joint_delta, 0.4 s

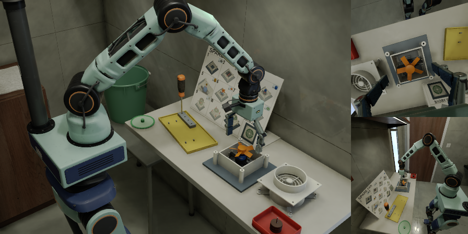R joints 37 42 16 96 -15 44 -15, 506 -226 119, 0 0 -100, -2 100 0, 130. Torso joints 444. Base. Camera -381 -992 955, 51 67 -54, 80 -61 0

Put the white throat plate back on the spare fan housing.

R542515502417510567438500 B500500500
